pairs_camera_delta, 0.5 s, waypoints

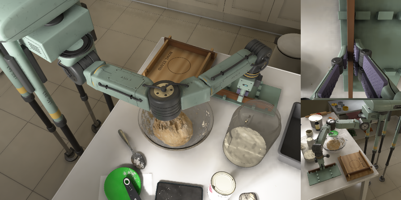R 370 -14 1066, 6 59 81, 44 -74 51, 10. Base. Camera 912, -6 -59 -81

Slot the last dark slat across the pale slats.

position x=-14 y=-52 z=-67 grip=-9 | base forward=+0 left=+0 turn_left=+0.0
